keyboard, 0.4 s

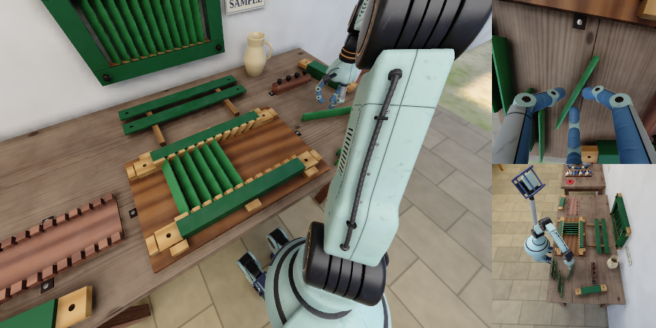R 307 432 570, -3 100 -3, -16 3 99, 31, tips 0 -24 146, 20 11 146, -20 12 146. Base. Head -37 56. Camera 518, 0 83 56, 100 0 0

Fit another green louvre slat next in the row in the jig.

> d23 f12 w22 i1 q2 l1 x1
